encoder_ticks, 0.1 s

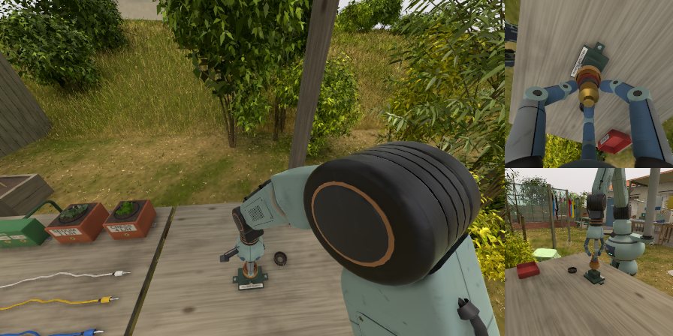R joints -36 27 114 -6 35 31, 357 265 944, 0 0 -100, 99 16 0, 39, tips 0 -28 146, 24 14 146, -24 14 147. Torso joints 308. Base. Camera 57 220 1576, 80 10 -59, 12 -99 0
1639,2352,3345,1984,2445,2402,39,0,-28,146,24,14,146,-24,14,147,308,0,0,2048

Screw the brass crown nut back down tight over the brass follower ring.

1639,2352,3346,1985,2445,2105,39,0,-27,146,24,14,146,-24,14,147,308,0,0,2048
